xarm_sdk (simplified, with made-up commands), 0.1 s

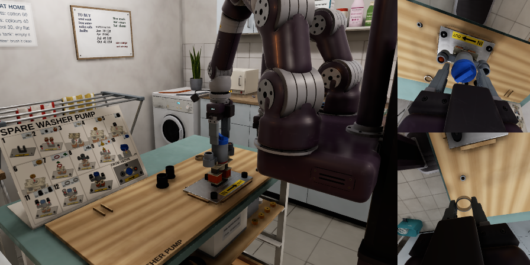R 309 -238 100, -1 0 -100, 100 0 -1, 37. L 364 -5 186, -1 -1 -100, -11 99 0, 66. Base. Camera -159 744 482, 61 -74 -29, -77 -63 -1
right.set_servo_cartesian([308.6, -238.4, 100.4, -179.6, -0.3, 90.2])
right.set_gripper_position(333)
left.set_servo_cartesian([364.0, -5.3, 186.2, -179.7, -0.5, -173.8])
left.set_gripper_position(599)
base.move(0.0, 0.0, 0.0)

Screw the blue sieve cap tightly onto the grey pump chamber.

right.set_servo_cartesian([308.3, -238.1, 100.6, -179.6, -0.2, 90.2])
right.set_gripper_position(218)
left.set_servo_cartesian([363.2, -5.4, 189.4, -179.7, -0.6, -173.9])
left.set_gripper_position(654)
base.move(-0.2, 0.0, 0.0)
